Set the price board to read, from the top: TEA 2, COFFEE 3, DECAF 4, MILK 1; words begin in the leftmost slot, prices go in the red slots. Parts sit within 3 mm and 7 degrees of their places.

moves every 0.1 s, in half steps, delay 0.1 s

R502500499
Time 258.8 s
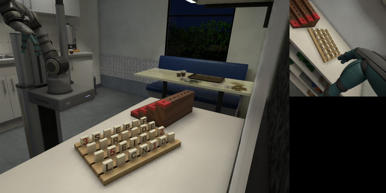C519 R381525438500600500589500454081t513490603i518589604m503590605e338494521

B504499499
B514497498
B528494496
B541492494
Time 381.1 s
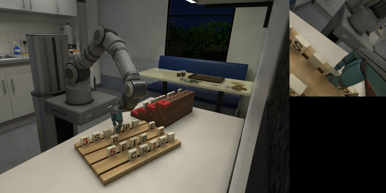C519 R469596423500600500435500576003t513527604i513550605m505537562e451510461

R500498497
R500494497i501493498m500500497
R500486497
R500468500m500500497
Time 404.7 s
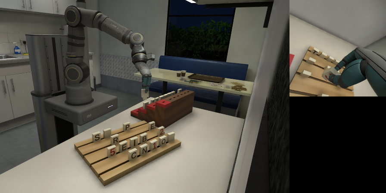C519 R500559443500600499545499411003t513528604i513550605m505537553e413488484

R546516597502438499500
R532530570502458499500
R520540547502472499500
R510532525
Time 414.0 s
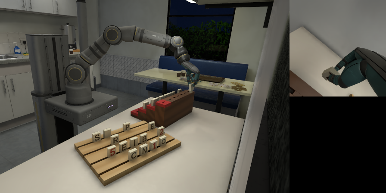C519 R556560482500600500575500434003t513528604i513550605m506538552e455508493

R510502608500490500500
R505502577
R501502550
R500502524502498499500
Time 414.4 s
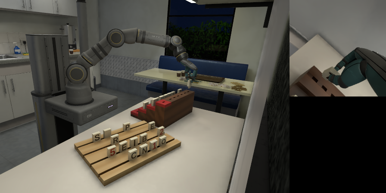C519 R557561498500600499578499438003t513528604i513550605m506538552e457511499

hold
R500500500
hold
hold
hold
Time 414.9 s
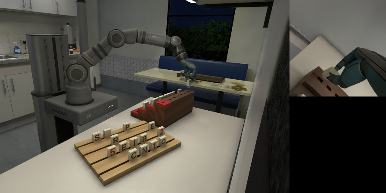C519 R557561499501600500579499438003t513528604i513550605m506538552e457511499

hold
hold
R499498496
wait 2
R499518498501500502500
R500536497502500503500
R500540497
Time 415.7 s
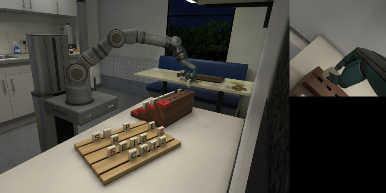C519 R557564499500600500579500438003t513528604i513550605m506538552e457512499

R500526497
R499516498
R499512498
hold
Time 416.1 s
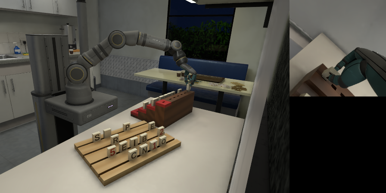C519 R557568499499600501579501438003t513528604i513550605m506538552e458512499

hold
hold
hold
R499504498
R499510498
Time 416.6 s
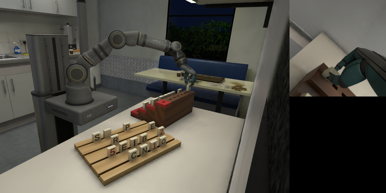C519 R557568499499600501579501438003t513528604i513550605m506538552e458512499

R499510498
R499506498t500505499i501495499
R499502498t500502500i500498500
Rt500499500i500501500
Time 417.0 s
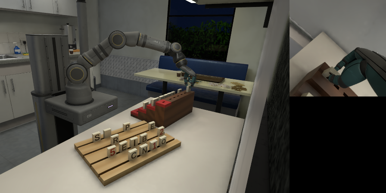C519 R557570499499600501579501438003t513528604i513550605m506538552e458513500

Rt500499500
Rt500498500i500502500
Rt500498500i500502500
hold
Rt500498500i500502500m500499502
Ri499502500m500498506
Rt500498500m500499507
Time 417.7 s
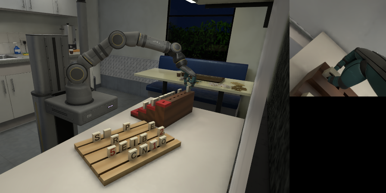C519 R557570499499600501579501438008t513525604i513553605m506537553e458513500

R500496497i499502500m499500506
R500478497i500501500
R498460497
R492448489500490500500m500500502
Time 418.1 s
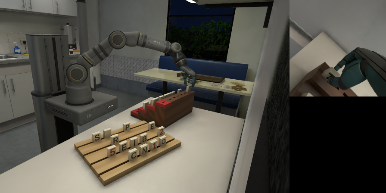C519 R557568499499600501579501438010t512523604i513556605m505537560e458512499

R482450478498476501500
R471456462497454502500
R460462450497436502500m500500501
R448468436495418503500
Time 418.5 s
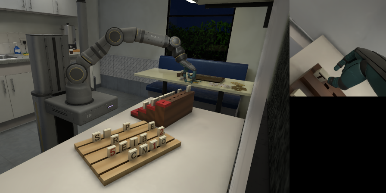C519 R554561495498600500588501452010t512523604i513556605m505537561e452504494

R441474429494406502500
R436478423493400500500
R437482420492398499500
R437484420493398497500
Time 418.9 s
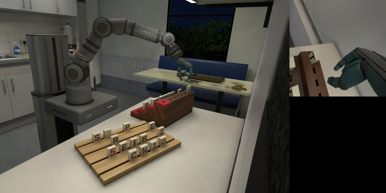C519 R544556484499600495600502503010t512523604i513556605m505536562e440496480

R437488420493396497500
R435494421495396496500
R435498421497396495500
R435502418497396495500
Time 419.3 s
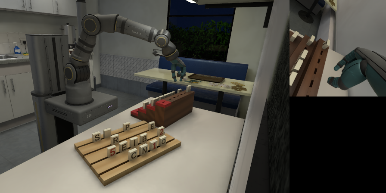C519 R534555470505599491581501559010t512523604i513556605m505536562e436496468

R435508418498396494500
R434516417499396496500
R435526418499396496500
R434536417499396496500
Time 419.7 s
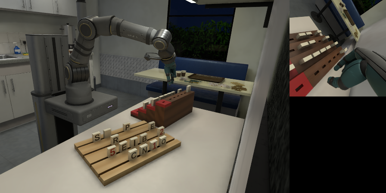C519 R523556457513599495534501594010t512523604i513556605m505536562e438502457

R434550417501396494500
R435566418502398496500
R439584423502404496500
R447612432502416496500
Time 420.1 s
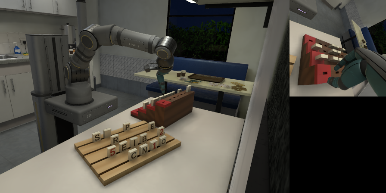C519 R513565444518598504475500597010t512523604i513556605m505536562e443513447

R455630443502430499500
R467624460502450499500
R477598474500466500500
R488558486500482500500
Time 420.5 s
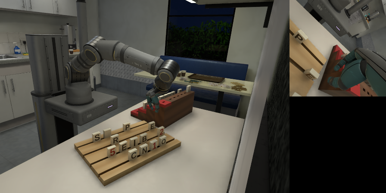C519 R506585435517598513440500580010t512523604i513556605m505536562e447523442

hold
hold
hold
hold
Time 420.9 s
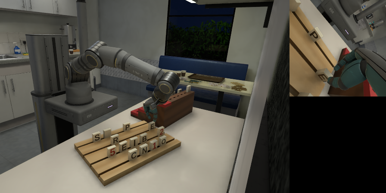C519 R505590434516598513436500576010t512523604i513556605m505536562e448525442

hold
hold
hold
R501498502
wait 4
R497514500
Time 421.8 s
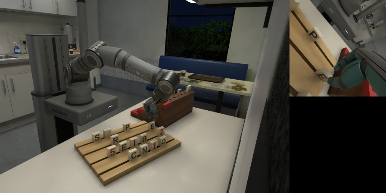C519 R505590434516598513436500576010t512523604i513556605m505536562e448525442

R497528500500498500500
R497534500
R500528500t500502500i500497500
R500516500t500504500i500495500
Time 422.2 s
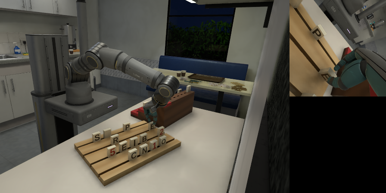C519 R505595435516598514435500576010t512524604i513555605m505536562e449527441

hold
Rt500504500
Ri500496499
Rt501506498i501492498m500500498
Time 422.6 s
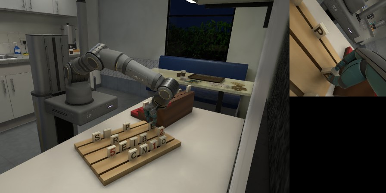C519 R505596435516598514435500576004t513527604i513551605m505536562e449527441

Rt501507498m500500497
Rt501508498i501492498
Ri501493498m500500497
R499496498
R499486498t500506498m500500497
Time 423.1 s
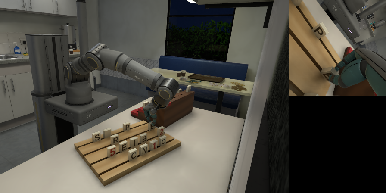C519 R505596435516598514435500576002t513528604i513549605m505537558e449527441

R500454500t500505498i501495498
R501416502500502500500t500504499m500500497
R510374508499512498500i500496499
R521350517496526498500t501507498i501494498
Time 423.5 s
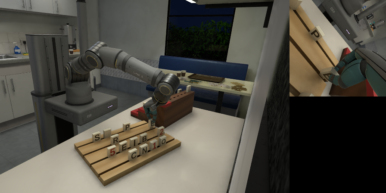C519 R505587435516598513435500576003t513528604i513549605m505537556e447523443

R541352530495546496500t501508498m500501499
R556370541491564494500i501493498m500501499
R572400547488582494500
R579424550487594495500m500500499
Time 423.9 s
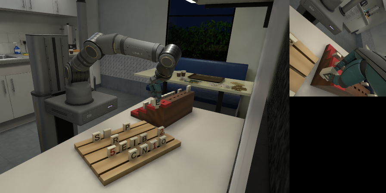C519 R512563439521598504459505591003t513528604i513549605m505538554e445514448

R582446550486602498500
R580462549484604499500t501505498i501494498
R577478547486606500500t501504499i501495499m500500501
R570488544487606502500i501496499
